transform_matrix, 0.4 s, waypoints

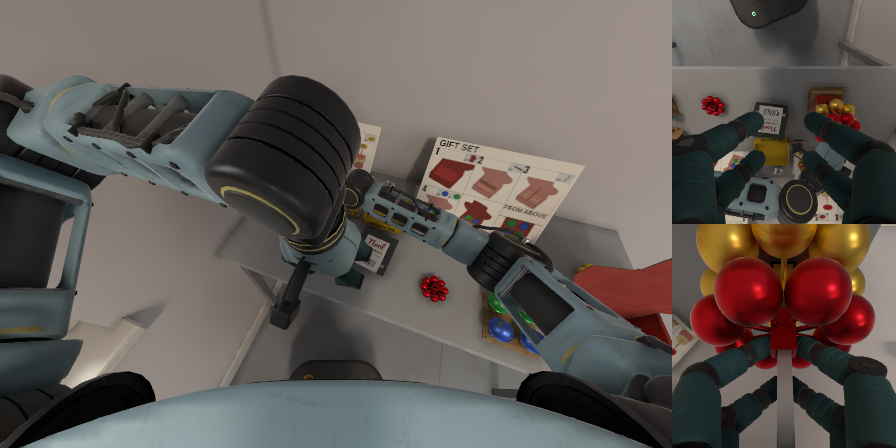R 513 95 186, 21 62 -76, -94 33 1, 13, tips 19 -15 130, 19 14 131, -19 6 128, -19 -6 128. L 273 10 399, 19 -7 -98, 36 93 0, 31, tips 18 23 131, 19 -24 131, -19 -24 131, -19 24 131. Base. Head 0 54. Camera 127 0 700, 58 0 -81, 0 -100 0
right matrix: -0.259 -0.943 0.211 0.513 -0.712 0.334 0.617 0.095 -0.652 0.010 -0.758 0.186; gripper: 0.013; thumb: 0.019 -0.015 0.130; index: 0.019 0.014 0.131; middle: -0.019 0.006 0.128; ring: -0.019 -0.006 0.128
left matrix: -0.913 0.359 0.195 0.273 0.352 0.933 -0.074 0.010 -0.208 0.000 -0.978 0.399; gripper: 0.031; thumb: 0.018 0.023 0.131; index: 0.019 -0.024 0.131; middle: -0.019 -0.024 0.131; ring: -0.019 0.024 0.131
base: 0.000 0.000 0.000
head: -0.001 0.948

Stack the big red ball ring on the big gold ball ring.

right matrix: -0.259 -0.942 0.214 0.513 -0.713 0.336 0.616 0.095 -0.652 0.007 -0.759 0.175; gripper: 0.012; thumb: 0.019 -0.016 0.130; index: 0.019 0.016 0.131; middle: -0.019 0.007 0.128
left matrix: -0.913 0.360 0.195 0.273 0.352 0.933 -0.074 0.010 -0.208 0.001 -0.978 0.399; middle: -0.019 -0.023 0.131; ring: -0.019 0.023 0.130
